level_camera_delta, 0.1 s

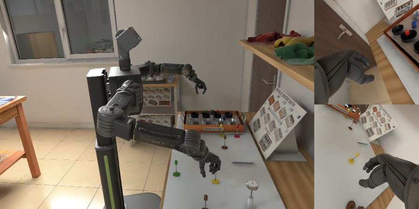R 165 580 768, 0 100 1, 85 -1 53, 28, tips 12 19 105, 20 60 105, 5 60 105, -8 34 55, -18 33 50. L 291 545 1671, 0 100 0, -100 0 -3, 28, tips 12 -19 105, 20 -59 105, 6 -59 106, -8 -34 55, -18 -33 50. Base. Camera 709, -2 35 94, 100 6 0

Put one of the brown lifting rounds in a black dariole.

R482502437499500500500t500500500m500501500r500500500l500500500 L500500500500500500499t500500500i500500500m500500500r500500500l500500500 B500500500
